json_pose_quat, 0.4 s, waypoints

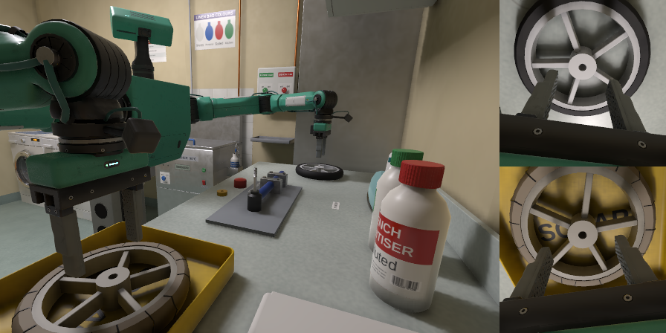R 463 -553 81, 1 0 -100, -7 -100 0, 69. L 688 239 90, 1 0 -100, -17 -99 0, 54. Base. Camera 710 -753 248, -30 93 -22, 95 31 2
{"right": {"position": [0.463, -0.553, 0.081], "rotation": [0.001, -0.999, 0.037, -0.004], "gripper": 0.069}, "left": {"position": [0.688, 0.239, 0.090], "rotation": [0.002, 0.996, -0.086, 0.005], "gripper": 0.054}, "base": [0.000, 0.000, 0.000]}

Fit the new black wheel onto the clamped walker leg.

{"right": {"position": [0.449, -0.551, 0.148], "rotation": [0.001, -0.999, 0.037, -0.003], "gripper": 0.089}}
